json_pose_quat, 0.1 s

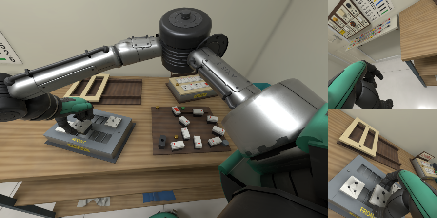R 494 -3 90, 1 1 -100, 67 -74 0, 41, tips 16 19 124, 24 75 125, 6 75 125, -10 42 56, -22 42 51. L 422 520 195, 0 0 -100, -100 0 0, 33, tips 15 -13 124, 15 -80 126, 6 -43 74, -10 -40 66, -21 -39 60. Base. Head -35 37. Camera 133 -50 435, 56 -46 -68, -57 -82 8
{"right": {"position": [0.494, -0.003, 0.090], "rotation": [0.002, -0.934, -0.358, -0.004], "gripper": 0.041, "thumb": [0.016, 0.019, 0.124], "index": [0.024, 0.075, 0.125], "middle": [0.006, 0.075, 0.125], "ring": [-0.010, 0.042, 0.056], "little": [-0.022, 0.042, 0.051]}, "left": {"position": [0.422, 0.520, 0.195], "rotation": [0.000, -0.706, 0.708, -0.002], "gripper": 0.033, "thumb": [0.015, -0.013, 0.124], "index": [0.015, -0.080, 0.126], "middle": [0.006, -0.043, 0.074], "ring": [-0.010, -0.040, 0.066], "little": [-0.021, -0.039, 0.060]}, "base": [0.000, 0.000, 0.000], "head": [-0.617, 0.641]}

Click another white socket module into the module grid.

{"right": {"position": [0.494, -0.003, 0.079], "rotation": [-0.001, -0.935, -0.354, -0.001], "gripper": 0.026, "thumb": [0.017, 0.029, 0.123], "index": [0.023, 0.070, 0.125], "middle": [0.006, 0.071, 0.124], "ring": [-0.010, 0.042, 0.057], "little": [-0.021, 0.041, 0.051]}, "left": {"gripper": 0.034, "index": [0.015, -0.081, 0.125], "middle": [0.006, -0.044, 0.075], "ring": [-0.010, -0.040, 0.067]}}
